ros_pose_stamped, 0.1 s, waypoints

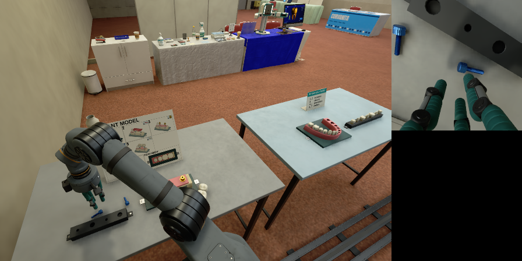R 595 275 60, -1 6 -100, -89 45 4, 30. Base. Camera 12 123 814, 65 -41 -64, -53 -85 0
pose: {position: {x: 0.5945, y: 0.2747, z: 0.0598}, orientation: {x: -0.524, y: 0.851, z: 0.029, w: 0.012}}
gripper: {position: 0.0304}
base: {forward: 0.0000, left: 0.0000, turn_left: 0.000}

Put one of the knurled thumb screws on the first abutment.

pose: {position: {x: 0.5795, y: 0.2706, z: 0.0433}, orientation: {x: -0.519, y: 0.854, z: 0.029, w: 0.013}}
base: {forward: 0.0000, left: -0.0001, turn_left: 0.000}
